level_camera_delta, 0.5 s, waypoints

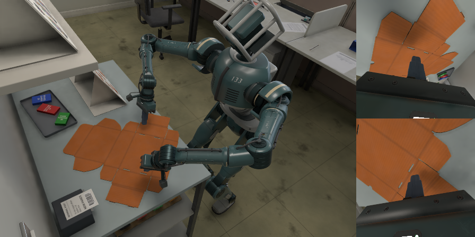R -107 926 919, -9 95 -30, -54 21 81, 0. L -68 898 623, -39 86 32, -92 -36 -15, 0. Base. Camera 983, 5 70 72, 100 -7 0

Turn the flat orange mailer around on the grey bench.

R500533499498500500501 L482555508504493502501 B500500500
